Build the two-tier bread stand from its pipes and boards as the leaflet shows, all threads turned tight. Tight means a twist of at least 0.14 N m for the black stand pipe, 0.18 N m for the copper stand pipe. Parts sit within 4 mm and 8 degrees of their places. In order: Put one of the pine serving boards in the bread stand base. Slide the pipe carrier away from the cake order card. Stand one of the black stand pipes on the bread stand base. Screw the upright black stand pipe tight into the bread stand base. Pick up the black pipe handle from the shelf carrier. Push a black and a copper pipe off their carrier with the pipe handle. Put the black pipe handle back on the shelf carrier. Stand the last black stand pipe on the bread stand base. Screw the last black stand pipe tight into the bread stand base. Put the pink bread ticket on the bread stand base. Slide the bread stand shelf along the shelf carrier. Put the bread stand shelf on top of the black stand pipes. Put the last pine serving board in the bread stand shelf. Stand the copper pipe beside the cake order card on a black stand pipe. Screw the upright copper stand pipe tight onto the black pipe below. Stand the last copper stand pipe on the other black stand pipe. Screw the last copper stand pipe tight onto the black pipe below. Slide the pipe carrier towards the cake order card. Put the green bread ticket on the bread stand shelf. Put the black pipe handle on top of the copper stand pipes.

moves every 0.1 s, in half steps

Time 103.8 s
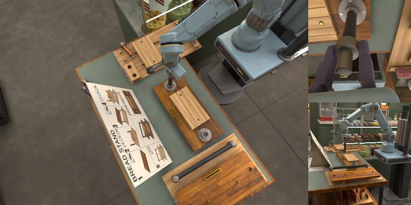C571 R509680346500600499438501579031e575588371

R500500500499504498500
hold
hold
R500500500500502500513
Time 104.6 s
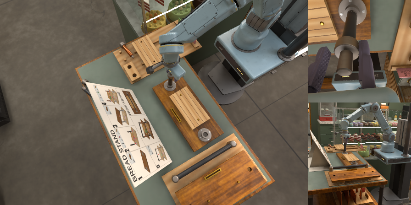C571 R509680346501600499440501580044e575588371

R499496503
R497490503
R497474503
R497456503
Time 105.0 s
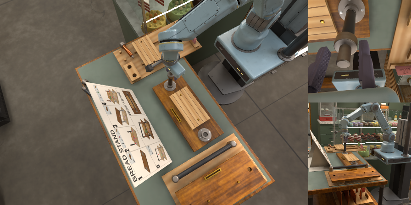C571 R509675346501600499440501580044e575587372

R499440503
R501428502500500500493
R500420500
R500416500
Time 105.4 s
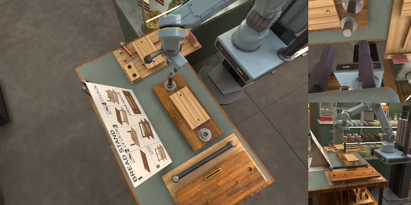C571 R509659347501600499440501580037e579583376

R500428500
R500452500
R500478500
R500494500
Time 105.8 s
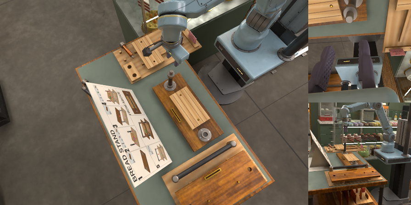C571 R509650347501600499440501580037e582581378

hold
hold
hold
R498502501503498501500
R494506501504494505500
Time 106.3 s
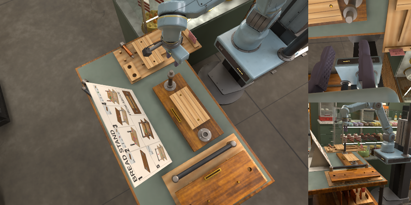C571 R509650347500600500439500579037e582582378

R486508502508486507500
R480510505514478511500
R474512505517468514500
R468514506523460516500
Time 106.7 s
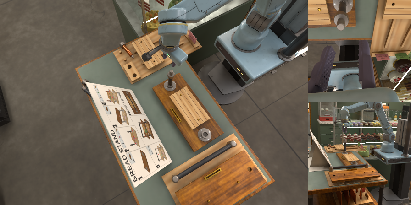C571 R504653348491599508427488568037e581583375

R460512505529452520500
R453510499536444521500e501516464
R450504492540436521500e505520458
R444500483545430521500e506522455
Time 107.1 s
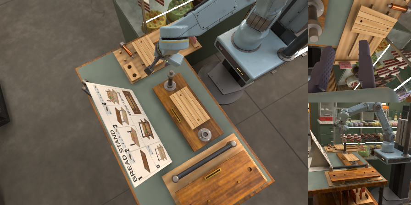C571 R495655347469592524411463527037e581586369

R444494473552422523500e508522455
R445488457560418521500e512524453
R449484440566412521500e514526448
R454480422574406519500e519528445
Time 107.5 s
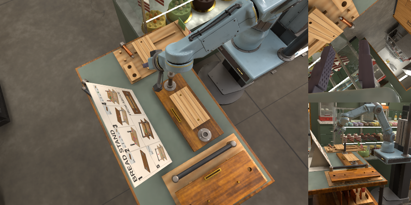C571 R482653339437572530424454454037e583591358

R466480406581404518500e524530445
R478482387586406516500e527534444
R492488370593404517500e533536441
R512494356599402519500e540536443
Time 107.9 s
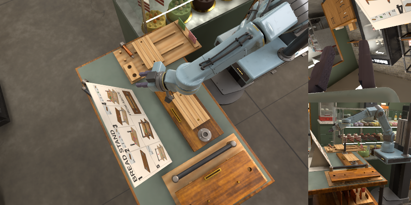C571 R477649319414549516476490403037e589598347

R532506356599404519500e544536447
R551518350604404521500e549540447
R566530354605408523500e549540449
R580540365604412526500e551540453
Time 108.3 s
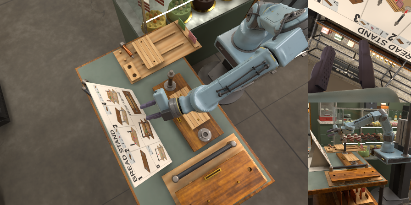C571 R488653283410536477542569441037e598606336

R589550381602416526500e553540456
R596562393602418526500e553542461
R599564409597420526500
R598564430593426526500
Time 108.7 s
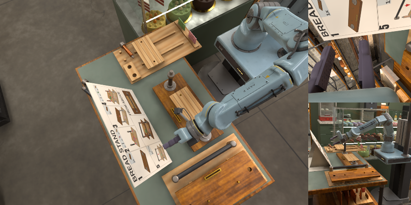C571 R508665261424545454534589531037e610614328

R593564447588432526500
R585562464581438525500
R574556480573444522500
R564548491565450519500
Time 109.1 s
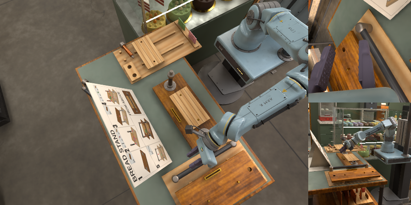C571 R527679253436561453490553584037e621621323

R557544496560456517500
R547534501550464515500
R537528503543470512500
R527520506533478509500e524516494
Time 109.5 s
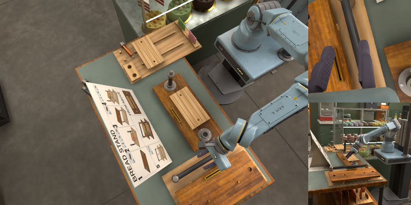C571 R537687253440571462459514590037e627625321

R520514504525484506500e520514495
R514508502514490502500e510508498
R505502502505496502500e504502500
hold
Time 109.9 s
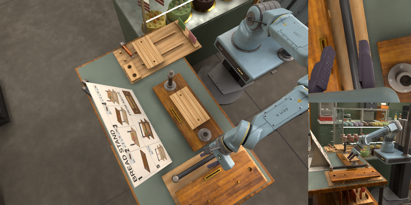C571 R540689254441573466451502587037e630627321

hold
hold
R500508500499500498500
R500518500
R497532499
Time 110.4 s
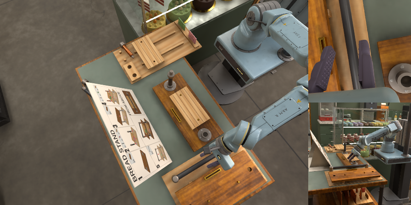C571 R541690254441573465451502587037e630628321

R499542498
R500530500
R501510502
hold
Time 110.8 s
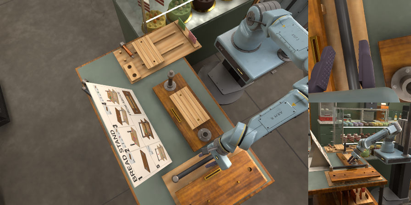C571 R540696253441573466451502587037e629630319

hold
R504506498500500500494
R508512499
R514524498
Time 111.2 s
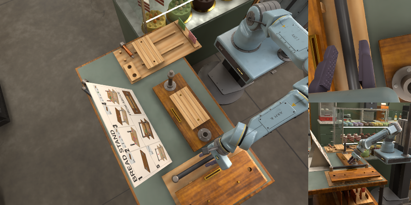C571 R541698253441573466451502587031e630631319

R518532496
R515532495
R506526495
R496520495
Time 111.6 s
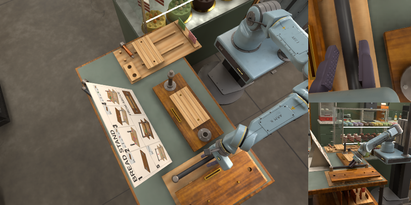C571 R544704253441573466451502587031e632635318

R490516493
R491510495
R497506497
R500502496
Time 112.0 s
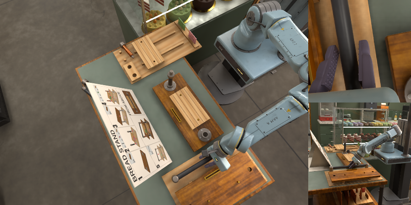C571 R543706252441573466451502587031e630637317

R503502492
hold
hold
hold
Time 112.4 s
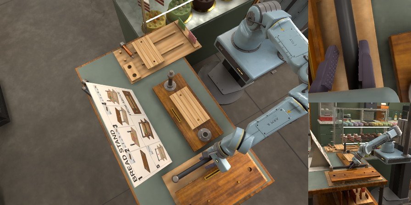C571 R543707251441573466451502587031e630638317

R500500500502500499469
hold
hold
hold
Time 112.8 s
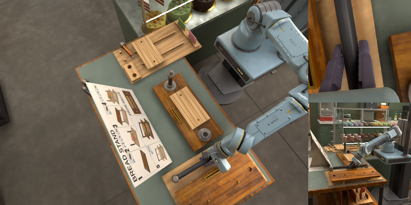C571 R543707251441574466451501587020e630638317

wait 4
R500498500
R500494500
R500486500
R500474500
R500470500
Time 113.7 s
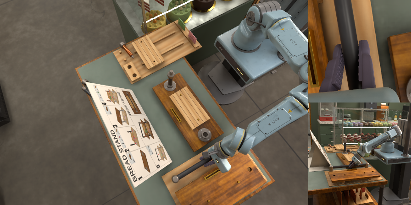C571 R543704251441574466451501587020e630637317

R500468500
R502472499498500501500
R502480499
R500490500
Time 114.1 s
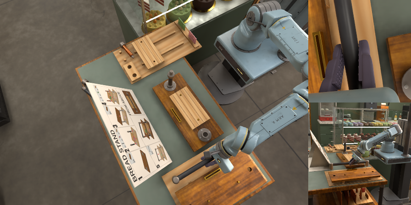C571 R543699250441573466451502587020e631634318

R500494500
hold
hold
hold
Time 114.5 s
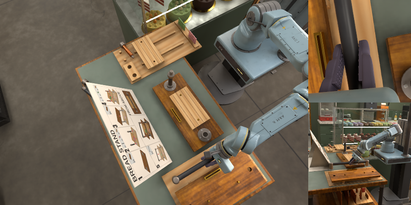C571 R543699250441573466451501587020e631634318

R499476503
R496450506
R490420511
R481404517
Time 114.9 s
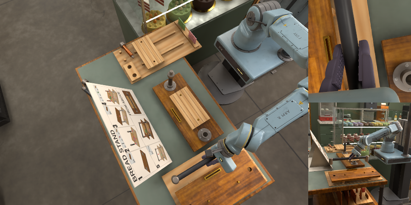C571 R541687252441573466451501587020e631629320

R477392521
R478394523
R479396521
R478396519
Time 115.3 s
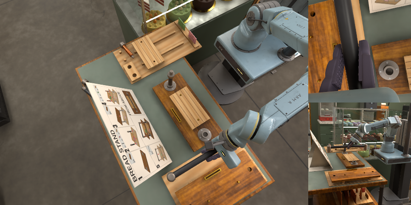C571 R536664257442574466451502587020e628617326

R476394520
R477392521
R479396521
R477394521501500502500
